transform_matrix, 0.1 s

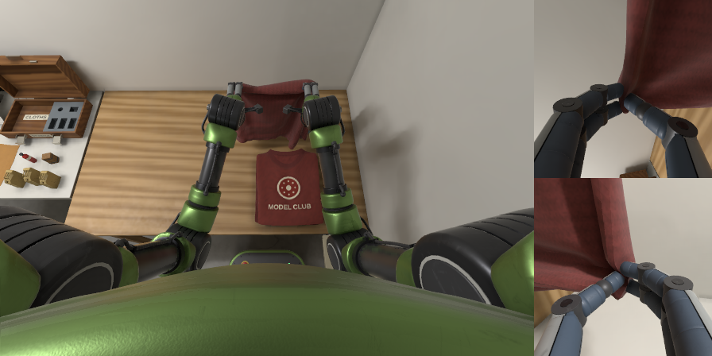R 644 -130 403, 95 -1 -31, 31 0 95, 0, tips 0 -7 145, 12 6 146, -12 7 147. L 646 98 403, 95 -1 -31, -31 1 -95, 0, tips 0 9 145, 12 -7 147, -12 -6 147. Base. Head 0 68. Camera 91 4 1021, 37 0 -93, 0 -100 0
right matrix: 0.006 0.308 0.951 0.644 1.000 0.001 -0.007 -0.130 -0.003 0.951 -0.308 0.403; gripper: 0.000; thumb: 0.000 -0.007 0.145; index: 0.012 0.006 0.146; middle: -0.012 0.007 0.147
left matrix: -0.007 -0.309 0.951 0.646 -1.000 0.005 -0.006 0.098 -0.003 -0.951 -0.309 0.403; gripper: 0.000; thumb: 0.000 0.009 0.145; index: 0.012 -0.007 0.147; middle: -0.012 -0.006 0.147
base: 0.000 0.000 0.000
head: -0.001 1.185

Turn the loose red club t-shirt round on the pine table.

right matrix: 0.006 0.307 0.952 0.644 1.000 0.000 -0.006 -0.133 -0.002 0.952 -0.307 0.403; thumb: 0.000 0.022 0.127; index: 0.012 -0.015 0.134; middle: -0.012 -0.017 0.134
left matrix: -0.007 -0.309 0.951 0.646 -1.000 0.007 -0.005 0.095 -0.005 -0.951 -0.309 0.403; thumb: 0.000 -0.020 0.127; index: 0.012 0.016 0.134; middle: -0.012 0.018 0.134
head: -0.002 1.184
